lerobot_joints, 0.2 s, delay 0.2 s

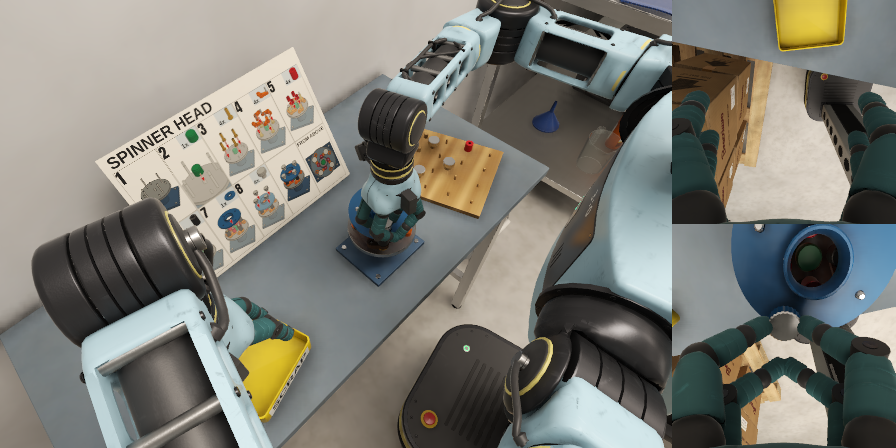R joints 91 10 -85 101 96 -92 -153, 352 57 162, -8 3 -100, -43 -90 0, 17, tips 19 -16 129, 19 17 131, -19 5 126, -19 -4 126. L joints 15 112 8 113 -60 102 -65, 351 389 316, 0 0 -100, 0 -100 0, 112, tips 19 66 131, 19 -66 131, -19 -66 131, -19 66 131. Torso joints 663. Base. Camera 184 406 739, 36 -44 -82, -82 -57 -5
{"right_j1.pos": 90.8, "right_j2.pos": 9.9, "right_j3.pos": -85.4, "right_j4.pos": 101.2, "right_j5.pos": 95.9, "right_j6.pos": -92.4, "right_j7.pos": -153.1, "right_grip.pos": 15, "right_thumb_x.pos": 18.8, "right_thumb_y.pos": -15.8, "right_thumb_z.pos": 129.4, "right_index_x.pos": 18.6, "right_index_y.pos": 17.1, "right_index_z.pos": 130.8, "right_middle_x.pos": -18.6, "right_middle_y.pos": 4.6, "right_middle_z.pos": 125.6, "right_ring_x.pos": -18.6, "right_ring_y.pos": -4.4, "right_ring_z.pos": 125.7, "left_j1.pos": 14.6, "left_j2.pos": 112.3, "left_j3.pos": 8.0, "left_j4.pos": 112.9, "left_j5.pos": -60.4, "left_j6.pos": 101.7, "left_j7.pos": -65.4, "left_grip.pos": 100, "left_thumb_x.pos": 18.6, "left_thumb_y.pos": 66.1, "left_thumb_z.pos": 131.1, "left_index_x.pos": 18.6, "left_index_y.pos": -66.1, "left_index_z.pos": 131.0, "left_middle_x.pos": -18.6, "left_middle_y.pos": -66.1, "left_middle_z.pos": 131.0, "left_ring_x.pos": -18.6, "left_ring_y.pos": 66.1, "left_ring_z.pos": 131.0, "t1.pos": 663.1, "forward.pos": 0.0, "left.pos": 0.0, "turn_left.pos": 0.0}

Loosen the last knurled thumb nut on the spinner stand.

{"right_j1.pos": 91.2, "right_j2.pos": 10.6, "right_j3.pos": -85.3, "right_j4.pos": 101.3, "right_j5.pos": 95.4, "right_j6.pos": -91.2, "right_j7.pos": -134.5, "right_grip.pos": 14, "right_thumb_x.pos": 18.8, "right_thumb_y.pos": -18.0, "right_thumb_z.pos": 129.6, "right_index_x.pos": 18.6, "right_index_y.pos": 19.3, "right_index_z.pos": 130.8, "right_middle_x.pos": -18.6, "right_middle_y.pos": 6.8, "right_middle_z.pos": 125.7, "right_ring_x.pos": -18.6, "right_ring_y.pos": -6.7, "right_ring_z.pos": 125.9, "left_j1.pos": 14.6, "left_j2.pos": 112.3, "left_j3.pos": 8.0, "left_j4.pos": 112.9, "left_j5.pos": -60.4, "left_j6.pos": 101.7, "left_j7.pos": -65.4, "left_grip.pos": 100, "left_thumb_x.pos": 18.6, "left_thumb_y.pos": 66.1, "left_thumb_z.pos": 131.1, "left_index_x.pos": 18.6, "left_index_y.pos": -66.1, "left_index_z.pos": 131.0, "left_middle_x.pos": -18.6, "left_middle_y.pos": -66.1, "left_middle_z.pos": 131.0, "left_ring_x.pos": -18.6, "left_ring_y.pos": 66.1, "left_ring_z.pos": 131.0, "t1.pos": 663.2, "forward.pos": 0.0, "left.pos": 0.0, "turn_left.pos": 0.0}
